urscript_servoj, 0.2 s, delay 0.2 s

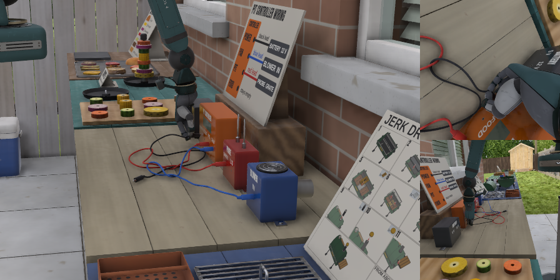R joints 16 64 96 11 -91, 526 -173 30, -5 -61 -79, 30 74 -60, 0, tips 19 37 105, 20 54 107, 6 43 72. Torso joints 788. Base. Camera -503 -1612 514, 58 77 -26, 80 -60 1
servoj([0.2866, 1.1185, 1.6789, 0.1971, -1.5820])
rq_move(255)
set_thumb([0.019, 0.037, 0.105])
set_index([0.020, 0.054, 0.107])
set_middle([0.006, 0.043, 0.072])
set_torso([0.788])
set_base([0.000, 0.000, 0.0000])

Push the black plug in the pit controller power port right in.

servoj([0.2898, 1.1286, 1.6414, 0.2229, -1.5852])
set_thumb([0.021, 0.055, 0.094])
set_index([0.023, 0.037, 0.095])
set_middle([0.007, 0.043, 0.068])
set_base([0.000, 0.000, 0.0003])
